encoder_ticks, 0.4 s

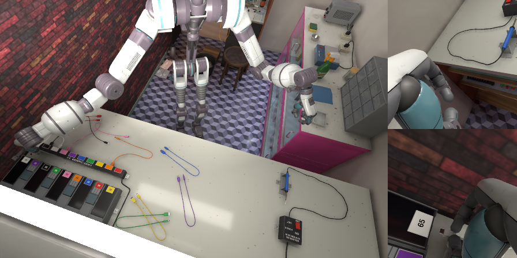R joints 47 40 42 40 -41 -81 77, 454 -1017 58, 2 -6 -100, -64 -77 3, 0, tips 24 45 133, 27 72 136, 9 56 78. L joints 24 31 10 113 20 -97 18, 621 482 202, 0 1 -100, -94 -34 -1, 2, tips 24 -42 133, 27 -75 135, 9 -54 93. Torso joints 568. Base. Camera 1068 -282 1102, -48 15 -86, 22 97 5
2588,2500,2531,2503,1576,1131,2921,0,24,45,133,27,72,136,9,56,78,2318,2405,2166,3333,2281,945,2252,2,24,-42,133,27,-75,135,9,-54,93,568,0,0,2048

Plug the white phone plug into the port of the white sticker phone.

2592,2501,2528,2495,1575,1139,2926,1,25,50,131,28,67,133,9,56,78,2318,2405,2167,3333,2281,945,2252,3,24,-42,133,26,-75,135,9,-54,93,568,0,0,2048
